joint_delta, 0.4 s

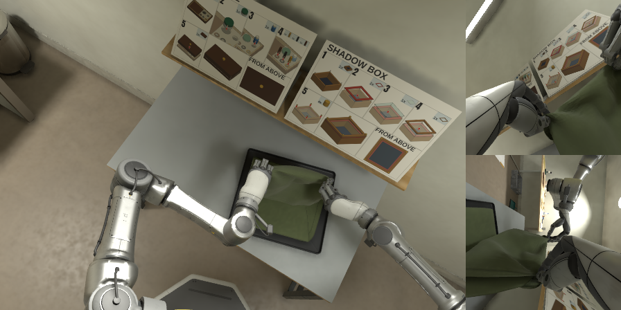R joints 36 89 -51 126 137 -10 -119, 575 -277 1118, 80 26 -55, -20 97 17, 0, tips 18 49 132, 18 62 136, 5 57 134, -11 54 131. L joints 61 26 -91 119 -19 -98 100, 578 -63 1119, 64 -9 -76, -76 10 -65, 0, tips 18 -49 132, 25 -62 136, 6 -60 135, -11 -55 131. Torso joints 871. Base. Camera 165 46 2322, 34 0 -94, 21 -97 8

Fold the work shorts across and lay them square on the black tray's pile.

R489501512499505496493500t503525487i503478491m500494497r500501500 L501496500499500497499500t503475487i497520491m500508496r500500500 B500498500
